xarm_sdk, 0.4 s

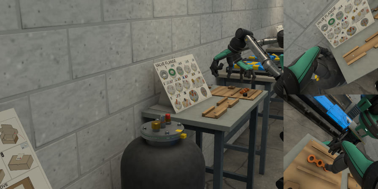R 506 -159 78, -1 0 -100, -98 -19 1, 41, tips 15 19 124, 24 75 126, 6 75 125, -10 40 66, -21 39 59. L 339 400 231, 0 -1 -100, -99 -17 1, 44, tips 15 -17 125, 24 -76 125, 6 -77 125, -10 -40 66, -22 -39 60. Base. Camera -532 1794 567, 69 -67 -26, -70 -71 -3
right.set_servo_cartesian([506.2, -158.5, 78.3, 179.5, 0.0, -79.0])
right.set_gripper_position(367)
right.move_thumb(15.3, 18.7, 124.5)
right.move_index(23.6, 75.4, 125.6)
right.move_middle(6.1, 74.9, 125.4)
right.move_ring(-9.8, 40.4, 66.0)
right.move_little(-21.4, 39.2, 59.3)
left.set_servo_cartesian([339.4, 399.7, 231.1, 179.7, -0.4, -80.2])
left.set_gripper_position(391)
left.move_thumb(15.1, -17.2, 124.5)
left.move_index(23.8, -76.1, 125.4)
left.move_middle(6.4, -76.7, 125.4)
left.move_ring(-9.6, -40.4, 66.4)
left.move_little(-21.7, -39.5, 59.6)
base.move(0.0, 0.0, 0.0)

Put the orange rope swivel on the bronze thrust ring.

right.set_servo_cartesian([520.1, -164.7, 64.5, 179.9, 0.0, -79.1])
right.set_gripper_position(368)
right.move_thumb(15.4, 18.6, 124.5)
right.move_index(23.6, 74.9, 125.6)
right.move_middle(6.1, 75.0, 125.5)
right.move_ring(-9.8, 40.5, 66.8)
right.move_little(-21.0, 38.5, 59.3)
left.set_servo_cartesian([339.1, 399.0, 231.4, 179.7, -0.4, -80.2])
left.move_thumb(15.1, -17.3, 124.5)
left.move_ring(-9.6, -40.4, 66.5)
left.move_little(-21.3, -39.5, 58.9)
base.move(0.0, -0.2, 0.0)
